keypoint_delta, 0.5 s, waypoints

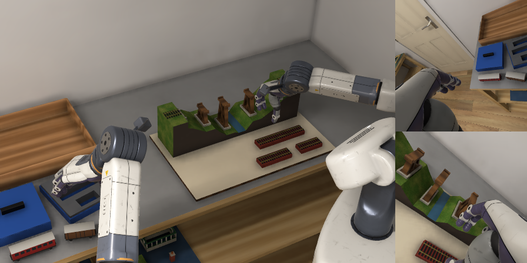R 247 1244 1582, 0 100 0, -47 0 88, 53, tips 15 13 124, 24 81 125, 6 80 125, -10 40 66, -22 39 59. L -204 1004 981, 0 100 0, 88 0 -47, 96, tips 15 12 123, 21 -106 124, 4 -106 125, -13 -107 122, -28 -104 102. Base. Camera 1373, 2 64 77, 100 -3 0

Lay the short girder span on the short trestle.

R638569481498499503503500496t500502500i500499500m500500500r500500501l501500500 L500500500500500500500500500 B500500500
